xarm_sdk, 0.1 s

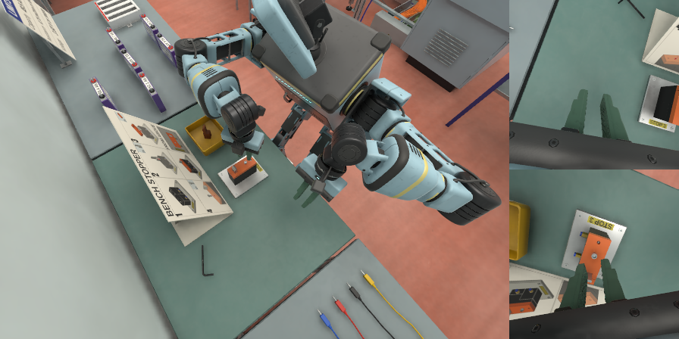R 454 55 146, 0 0 -100, -42 91 0, 21. L 449 284 191, 46 -2 -89, -2 -100 1, 20. Base. Camera 671 345 810, -28 -31 -91, -73 68 -1
right.set_servo_cartesian([454.4, 54.8, 145.6, 179.7, 0.0, -155.1])
right.set_gripper_position(159)
left.set_servo_cartesian([448.7, 284.3, 190.7, 179.5, -27.4, -1.1])
left.set_gripper_position(151)
base.move(0.0, 0.0, 0.0)

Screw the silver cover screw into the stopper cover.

right.set_servo_cartesian([454.4, 54.8, 140.6, 179.7, 0.0, -155.2])
left.set_servo_cartesian([448.9, 284.3, 190.7, 179.5, -27.4, -1.1])
base.move(-0.1, -0.1, 0.0)
